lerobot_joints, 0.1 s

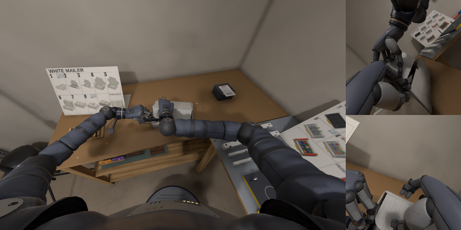R joints 56 14 -87 104 -11 -81 98, 552 74 140, 50 22 -84, 86 -7 50, 53, tips 15 12 125, 23 80 125, 6 81 125, -10 40 66, -22 39 59. L joints 31 45 -44 81 -47 57 81, 519 139 87, 19 -63 -76, -1 77 -64, 1, tips 15 -38 124, 24 -53 126, 6 -55 125, -10 -41 63, -21 -39 57. Torso joints 747. Base. Head 1 52. Camera 123 1 632, 62 1 -79, 1 -100 0
{"right_j1.pos": 56.0, "right_j2.pos": 14.1, "right_j3.pos": -87.1, "right_j4.pos": 103.8, "right_j5.pos": -10.9, "right_j6.pos": -81.4, "right_j7.pos": 98.2, "right_grip.pos": 55, "right_thumb_x.pos": 15.5, "right_thumb_y.pos": 12.3, "right_thumb_z.pos": 124.5, "right_index_x.pos": 23.5, "right_index_y.pos": 80.0, "right_index_z.pos": 125.2, "right_middle_x.pos": 6.3, "right_middle_y.pos": 81.1, "right_middle_z.pos": 124.8, "right_ring_x.pos": -10.4, "right_ring_y.pos": 39.6, "right_ring_z.pos": 66.4, "right_little_x.pos": -21.7, "right_little_y.pos": 39.4, "right_little_z.pos": 59.1, "left_j1.pos": 31.1, "left_j2.pos": 44.5, "left_j3.pos": -44.1, "left_j4.pos": 81.2, "left_j5.pos": -47.0, "left_j6.pos": 57.0, "left_j7.pos": 80.6, "left_grip.pos": 1, "left_thumb_x.pos": 14.5, "left_thumb_y.pos": -38.2, "left_thumb_z.pos": 123.6, "left_index_x.pos": 23.6, "left_index_y.pos": -52.9, "left_index_z.pos": 125.9, "left_middle_x.pos": 6.4, "left_middle_y.pos": -54.5, "left_middle_z.pos": 125.4, "left_ring_x.pos": -9.7, "left_ring_y.pos": -40.9, "left_ring_z.pos": 63.0, "left_little_x.pos": -21.2, "left_little_y.pos": -39.1, "left_little_z.pos": 57.3, "t1.pos": 747.0, "forward.pos": 0.0, "left.pos": 0.0, "turn_left.pos": 0.0, "pan.pos": 0.6, "tilt.pos": 51.9}

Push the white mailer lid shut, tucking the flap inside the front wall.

{"right_j1.pos": 54.3, "right_j2.pos": 14.3, "right_j3.pos": -89.5, "right_j4.pos": 102.6, "right_j5.pos": -17.6, "right_j6.pos": -80.6, "right_j7.pos": 100.8, "right_grip.pos": 54, "right_thumb_x.pos": 14.5, "right_thumb_y.pos": 13.7, "right_thumb_z.pos": 124.5, "right_index_x.pos": 23.5, "right_index_y.pos": 80.2, "right_index_z.pos": 125.2, "right_middle_x.pos": 6.3, "right_middle_y.pos": 81.2, "right_middle_z.pos": 124.8, "right_ring_x.pos": -10.2, "right_ring_y.pos": 40.0, "right_ring_z.pos": 67.4, "right_little_x.pos": -21.4, "right_little_y.pos": 39.4, "right_little_z.pos": 59.1, "left_j1.pos": 31.2, "left_j2.pos": 44.3, "left_j3.pos": -44.3, "left_j4.pos": 80.8, "left_j5.pos": -47.2, "left_j6.pos": 57.0, "left_j7.pos": 80.6, "left_grip.pos": 1, "left_thumb_x.pos": 15.8, "left_thumb_y.pos": -43.0, "left_thumb_z.pos": 122.2, "left_index_x.pos": 23.0, "left_index_y.pos": -47.8, "left_index_z.pos": 124.1, "left_middle_x.pos": 6.1, "left_middle_y.pos": -51.0, "left_middle_z.pos": 123.7, "left_ring_x.pos": -9.7, "left_ring_y.pos": -41.0, "left_ring_z.pos": 62.7, "left_little_x.pos": -21.0, "left_little_y.pos": -39.1, "left_little_z.pos": 57.8, "t1.pos": 746.7, "forward.pos": 0.0, "left.pos": 0.0, "turn_left.pos": 0.0, "pan.pos": 0.6, "tilt.pos": 51.9}
